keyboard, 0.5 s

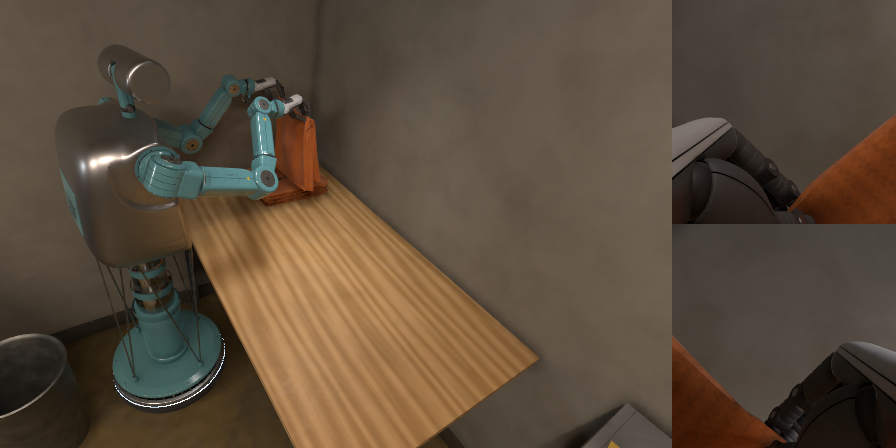R -66 559 1454, 54 71 46, 54 -71 45, 2, tips 11 32 124, 22 47 125, 4 51 128. L -177 561 1632, 60 71 37, -60 70 -38, 1, tips 19 -34 125, 22 -51 126, 5 -48 126. Base. Camera 1788, 6 59 80, 100 -10 0

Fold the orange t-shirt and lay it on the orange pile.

R> x2 L> x1 B 14 83 0.2
